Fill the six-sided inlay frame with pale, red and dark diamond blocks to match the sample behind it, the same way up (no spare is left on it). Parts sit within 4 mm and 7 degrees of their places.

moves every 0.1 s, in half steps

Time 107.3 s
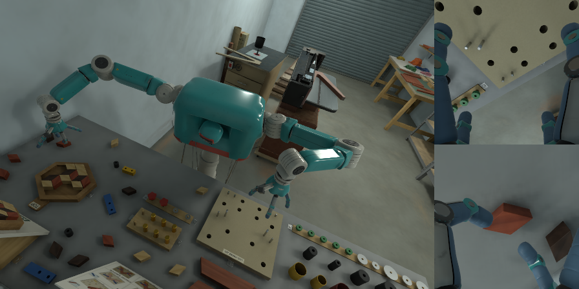C541 R345715454500600500421500561040t500473611i596500609m500527612r404500608e391628501 L586665366500600500404500526126t500573623i573500623m500427623r427500623e653617395

R498526509
hold
hold
hold
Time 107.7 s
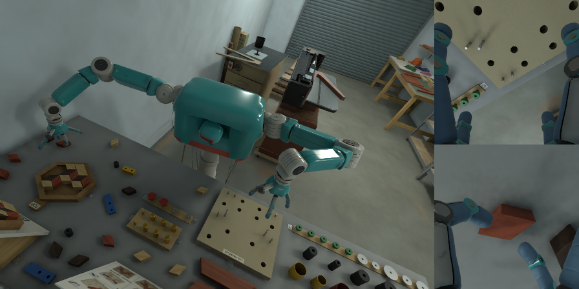C541 R345718455500600500421500561040t500473611i596500609m500527612r404500608e391630501 L586665366500600500404500526126t500573623i573500623m500427623r427500623e653617395

R500498500
hold
R500504500t500505500m500494499
R502512501500502500500
R502514504
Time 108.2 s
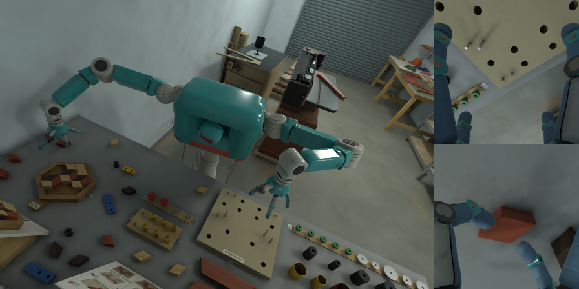C541 R345720455500600500421500561033t500477611i596500609m500523611r404500608e390631501 L586665366500600500404500526126t500573623i573500623m500427623r427500623e653617395

R500506503t500503500m500495500
Rt500503500m500495500
Rm500500501
Rt500502498i499500501m500495497r501500501
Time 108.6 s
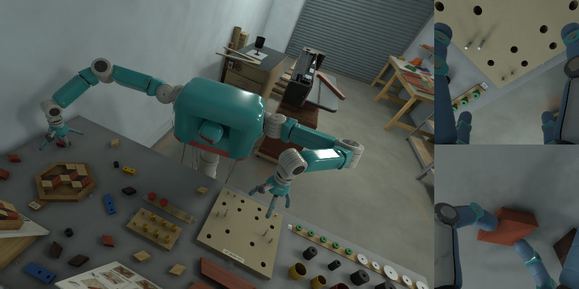C541 R345721455500600500421500562027t500480611i596500609m500521612r404500608e390632500 L586665366500600500404500526126t500573623i573500623m500427623r427500623e653617395

Ri496500503m500494496r503500502
R500486500t500502498i495500504m500492496r503500503
R502462501t500503499i495500504r503500503
R507434488500488500500t500505498i496500503m500493497r505500504
R518416466500470500500i496500503m500492496r503500503
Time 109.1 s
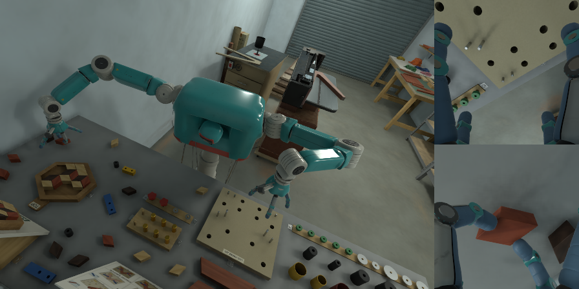C541 R346713454500600500419500559027t500478611i591500613m500519611r407500612e391627501 L586665366500600500404500526126t500573623i573500623m500427623r427500623e653617395

R528426444501454498500t500507497i496500503m500491496
R533456427503440500500t500507496i496500503m500490495r503500502
R535484421500432500500t500508496i496500503m500489494
R534494423500428500500t500508495i496500503m500487493r503500502
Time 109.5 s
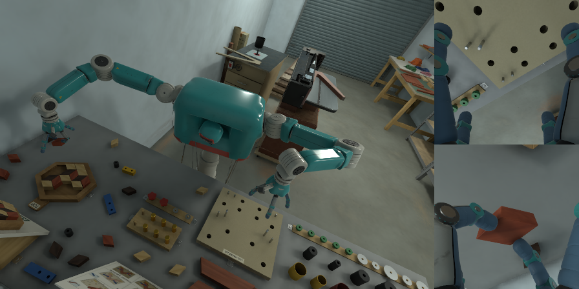C541 R352703439500600500402500520027t500479611i587500616m500519612r411500615e391628498 L586665366500600500404500526126t500573623i573500623m500427623r427500623e653617395

R536496424501428498500t500509495i496500502m500487492r504500502
R537498425500430500500t500510494m500486491r504500503
R537504422500430500500i497500501m500485490r505500503
R539510416500430500500t500511493i497500502m500484489r505500503
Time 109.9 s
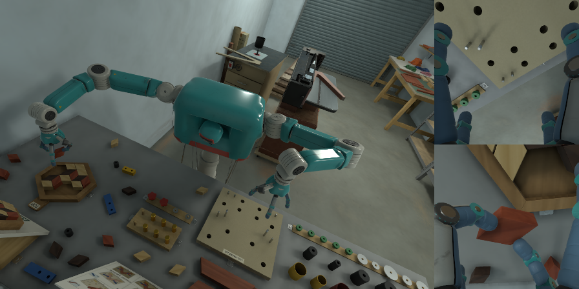C541 R360703422500600500406500466026t500479612i582500618m500519612r415500617e389636488 L586665366500600500404500526126t500573623i573500623m500427623r427500623e653617395

R533520427500444500500
R523534454500466500500t500512492i496500502m500483488r504500502
R510530480500484500500i496500502m500482488r504500502
R504512495
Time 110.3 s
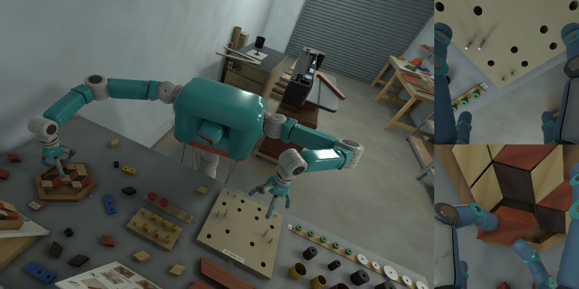C541 R366709411500600500420500440026t500479612i578500620m500519612r420500620e390643479 L586665366500600500404500526126t500573623i573500623m500427623r427500623e653617395

R500500500499498502500i497500501r504500502
hold
hold
hold
Ri506500497r493500496
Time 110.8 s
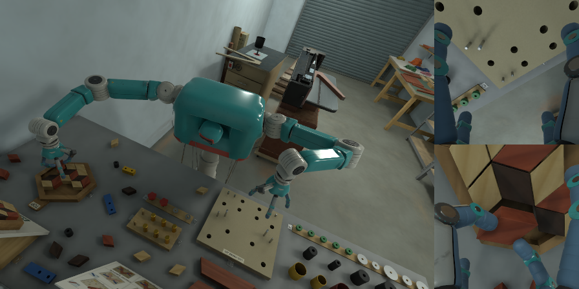C541 R366710411500600500421500439026t500479612i575500622m500519612r424500622e390643479 L586665366500600500404500526126t500573623i573500623m500427623r427500623e653617395

R502498501i510500494r490500494
Ri510500494r490500494
Ri510500494r490500494
Ri510500493r490500493
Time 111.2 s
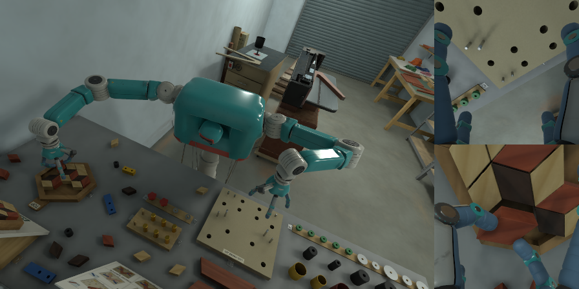C541 R366710411500600500421500439026t500479612i585500616m500519612r414500616e390643479 L586665366500600500404500526126t500573623i573500623m500427623r427500623e653617395

Ri510500493r491500493
Ri509500493
Rr494500494
hold
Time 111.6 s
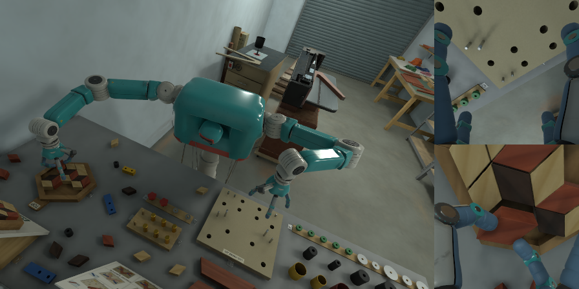C541 R366710411500600500421500439026t500479612i596500608m500519612r405500609e390643479 L586665366500600500404500526126t500573623i573500623m500427623r427500623e653617395

hold
hold
R500500503
R499504502
R500506500
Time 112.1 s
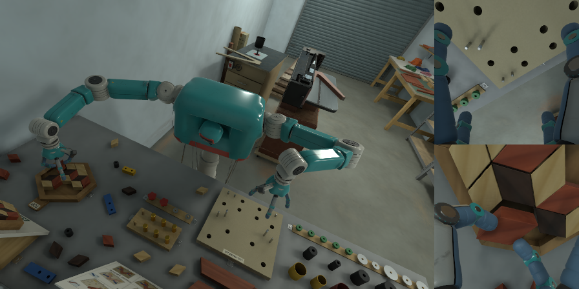C541 R366710411500600500421499439026t500479612i597500607m500519612r404500608e390643479 L586665366500600500404500526126t500573623i573500623m500427623r427500623e653617395

R503508500
R504508501
R507506500
R507506500
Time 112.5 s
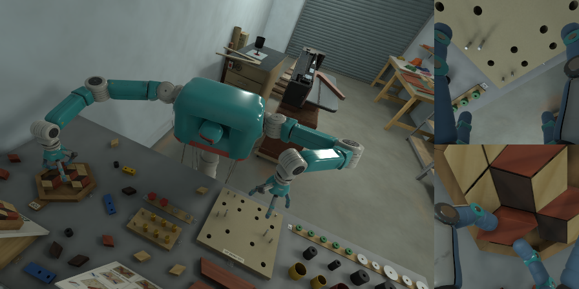C541 R367713410500600500421499439026t500479612i597500607m500519612r404500608e390644478 L586665366500600500404500526126t500573623i573500623m500427623r427500623e653617395

R506506499
R503508500
R500508500
R500508503
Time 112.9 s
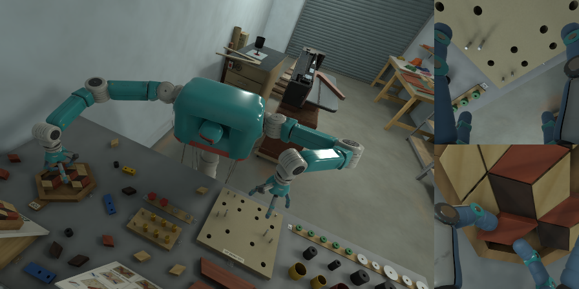C541 R367715410500600500421500439026t500479612i597500607m500519612r404500608e390646478 L586665366500600500404500526126t500573623i573500623m500427623r427500623e653617395

R500506503
R500502503
hold
hold
Ri501500499m500483489
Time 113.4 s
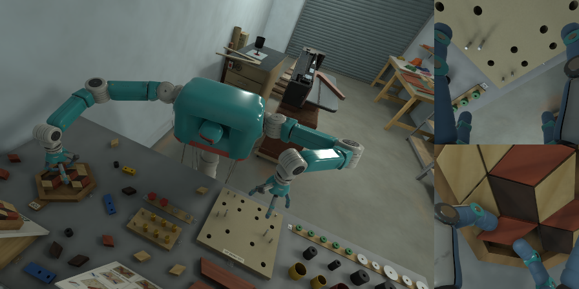C541 R367716410500600500421500439026t500479612i597500607m500519612r404500608e390646478 L586665366500600500404500526126t500573623i573500623m500427623r427500623e653617395

R500498500t500506497m500491496r499500499
Rt500499500i499500500m500499500r499500500
Rt500498500i499500500m500502500r499500500
Rt500496500m500503500r501500500
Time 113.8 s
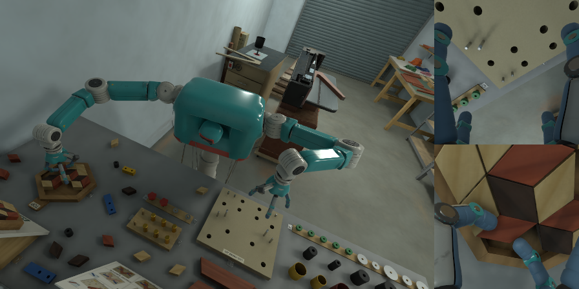C541 R367716410500600500421500439028t500478612i594500610m500519612r403500608e390646478 L586665366500600500404500526126t500573623i573500623m500427623r427500623e653617395

Rt500495500m500507500r501500500
R500494503t500495500i503500498m500507500r501500500
R500480503500502500500i503500499m500505499
R507466510t500499499i502500499r499500500
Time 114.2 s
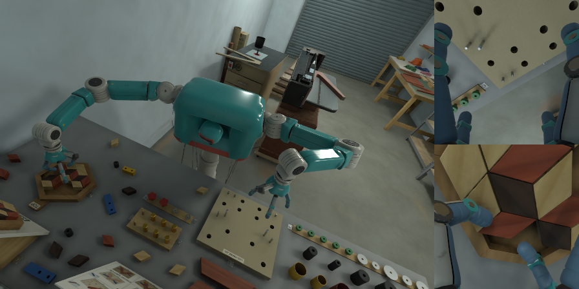C541 R367714411500600500420500440040t500473612i597500608m500526612r405500609e390645478 L586665366500600500404500526126t500573623i573500623m500427623r427500623e653617395

R527460541500506500500
R547464577500512500500
R560476599500518500500i501500500
R567490607500520500500
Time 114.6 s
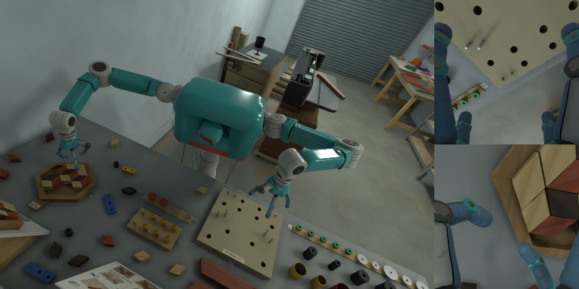C541 R377708428499600500415499448040t500473611i596500608m500527611r404500608e390633494 L586665366500600500404500526126t500573623i573500623m500427623r427500623e653617395

R570498609501522498500
R570498609500524497500
R568498608498524499500
R568502608500522500500e549410538
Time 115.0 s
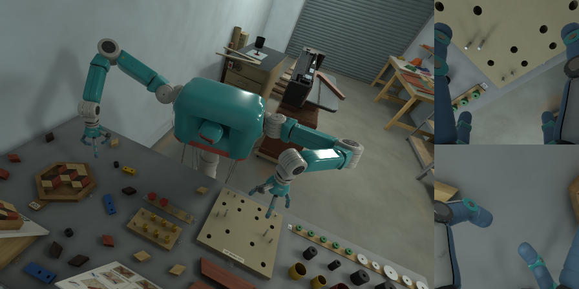C541 R392708452499600500407499464040t500473611i596500608m500527611r404500608e397610507 L586665366500600500404500526126t500573623i573500623m500427623r427500623e653617395

R565514606501520498500
R558526595500516497500
R540540566500510500500
R520546533500504500500
